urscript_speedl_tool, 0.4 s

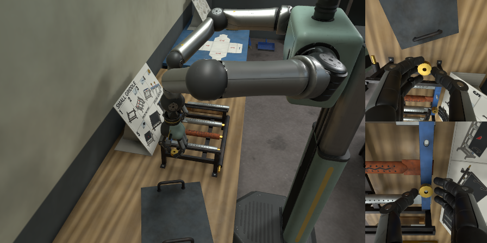R -39 822 1067, 0 100 1, -99 0 14, 33, tips 0 -26 145, 23 24 147, 0 25 147, -23 25 147. L -40 765 789, 1 100 0, -97 1 23, 24, tips 0 18 145, 23 -13 145, 0 -23 148, -23 -12 145. Base. Camera 933, 0 62 79, 100 1 0

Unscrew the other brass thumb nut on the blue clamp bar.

speedl(in_tool([0.000, 0.000, 0.000, 0.00, 0.00, 0.00]), a=5) # right
rq_move(215) # right
set_thumb([0.000, 0.012, 0.000]) # right
set_index([0.000, -0.012, 0.000]) # right
set_middle([0.000, -0.023, 0.000]) # right
set_ring([0.000, -0.022, 0.000]) # right
speedl(in_tool([0.000, 0.000, 0.000, 0.00, 0.00, 0.00]), a=5) # left
rq_move(235) # left
set_thumb([0.000, 0.010, 0.003]) # left
set_index([0.000, -0.005, 0.001]) # left
set_middle([0.000, -0.006, 0.003]) # left
set_ring([0.000, -0.005, 0.002]) # left
set_base([0.000, 0.000, 0.000])
